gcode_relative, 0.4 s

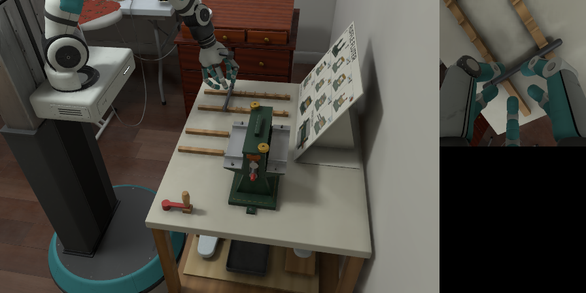R 475 240 81, 33 0 -95, -95 1 -33, 43, tips 0 -30 147, 29 -9 147, 18 24 147, -17 24 146, -28 -9 146. Base. Camera 718 -916 835, -17 72 -67, 98 19 -5

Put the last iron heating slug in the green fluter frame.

G91 G1 X13.1 Y-0.1 Z-38.7 A0.0 B0.0 C0.0 S43.4
